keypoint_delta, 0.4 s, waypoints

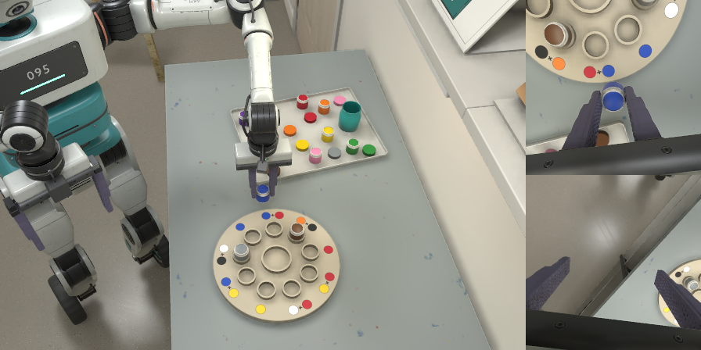R -352 809 539, 0 100 0, 79 0 62, 128. L 6 1031 785, 0 100 0, -99 0 -13, 35. Camera 1123, 0 78 63, 100 -1 0

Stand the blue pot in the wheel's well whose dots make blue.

R500500500500500500500500500 L479499420506500500495500498
